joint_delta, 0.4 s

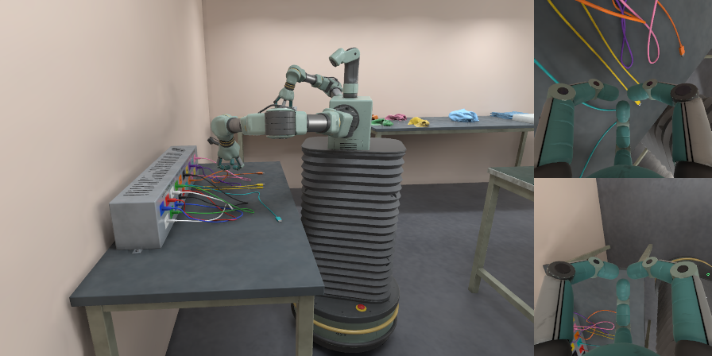R joints 144 72 -116 119 -124 117 24, 423 -411 268, 36 -13 -93, -87 31 -38, 13, tips 0 -14 132, 12 7 132, -13 8 133. L joints 105 64 -110 101 -77 69 -71, 492 263 112, 11 -55 -83, 16 -81 56, 13, tips 0 15 133, 12 -7 133, -12 -7 132. Torso joints 277. Base. Camera 11 1543 487, 24 -92 -30, -97 -24 -2

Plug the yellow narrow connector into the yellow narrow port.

R499501500501499499501499t500500500i500500500m500500500 L494459493485518597291500t500500500i500500500m500500500 B500500500
